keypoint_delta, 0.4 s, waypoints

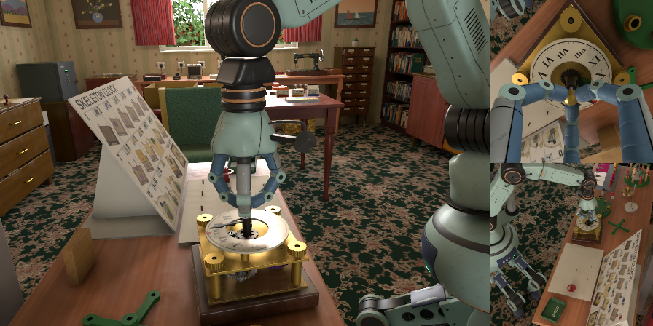R -3 234 460, 0 100 -1, -89 0 -46, 10, tips 0 -13 132, 11 7 132, -11 7 132. Base. Camera 360, -1 33 94, 100 2 0

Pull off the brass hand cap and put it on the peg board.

R454493613491500494507500504t500518486i478487478m522487478
